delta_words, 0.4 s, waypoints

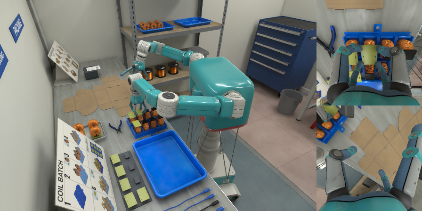R -168 596 1140, -34 93 -15, -41 0 91, 75, tips 0 -44 123, 96 0 108, 0 44 123, -96 0 108. L -136 719 952, 0 100 0, 35 0 94, 45, tips 0 29 123, 30 0 123, 0 -30 124, -31 0 124. Base. Camera 1604, -1 58 81, 100 2 0

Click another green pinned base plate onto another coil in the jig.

R right 0 open 1t500500500i500500500m500500500r500500499 L down 12 away 1 close 15t500491497i487500496m500515495r515500495 B500500500
